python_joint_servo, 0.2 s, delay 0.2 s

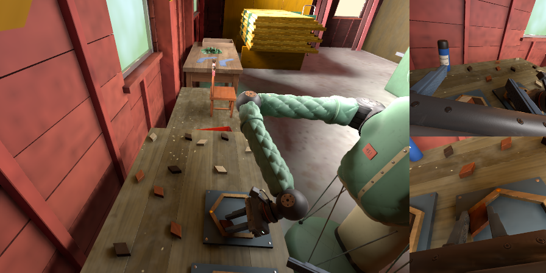R joints 94 9 -99 107 -142 95 105, 749 198 43, 81 -6 -58, -8 -100 0, 34. L joints 4 69 16 126 -99 34 -5, 698 444 239, 85 -51 -11, -52 -84 -12, 110. Torso joints 516. Base. Camera 857 552 657, -4 -81 -59, -100 3 3
right.servo_j([1.635, 0.149, -1.720, 1.876, -2.479, 1.665, 1.827])
right.gripper.move(0.034)
left.servo_j([0.076, 1.209, 0.274, 2.202, -1.729, 0.596, -0.085])
left.gripper.move(0.110)
torso.move(0.516)
base.move(0.000, 0.000, 0.000)

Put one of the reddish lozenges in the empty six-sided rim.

right.servo_j([1.629, 0.150, -1.721, 1.875, -2.486, 1.660, 1.832])
right.gripper.move(0.030)
left.servo_j([0.077, 1.209, 0.273, 2.201, -1.729, 0.596, -0.086])
